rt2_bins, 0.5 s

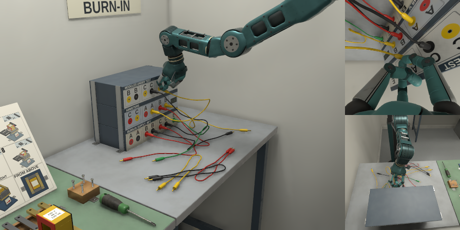R 700 -41 1063, 56 -22 -80, 83 14 54, 11, tips 0 29 106, 6 4 148, -5 3 147. Base. Camera -129 1079 1441, 55 -77 -34, -82 -58 -1

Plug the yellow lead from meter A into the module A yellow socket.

0 128 128 128 128 128 128 215 128 128 128 146 139 139 108 139 141 128 128 128
